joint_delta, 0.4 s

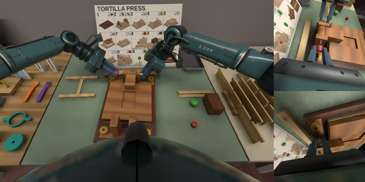R joints 74 26 -80 78 -87 67 140, 539 -30 87, 3 47 -88, -100 6 0, 19. L joints 74 36 -86 69 127 -62 -77, 549 98 90, -5 -74 -67, -100 7 0, 21. Torso joints 380. Base. Head 0 51. Camera 106 0 502, 63 0 -78, 0 -100 0

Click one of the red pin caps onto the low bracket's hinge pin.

R500500500501501501499481 L498495499506494510511479 B500500500
